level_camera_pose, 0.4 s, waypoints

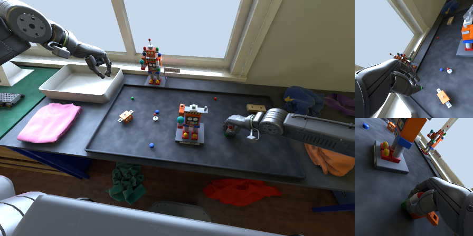R 234 517 325, -6 100 1, -61 -4 79, 9, tips 12 28 104, 21 51 106, 5 49 104, -9 36 47, -18 35 43. L -256 273 408, 0 100 0, -61 0 -79, 6, tips 13 -30 105, 20 -48 106, 5 -49 105, -8 -34 56, -18 -33 50. Base. Camera 554, 0 79 61, 100 0 0
R559629331494600501439496579009t500500500i500500500m500500500r500500500l500500500 L436568352500600500439500421006t500500500i500500500m500500500r500500500l500500500 B500500500

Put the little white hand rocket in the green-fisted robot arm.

R559630331494600501439496579016t500496500i500504500m500505500r500499500 L436568352500600501439501421005m500502500
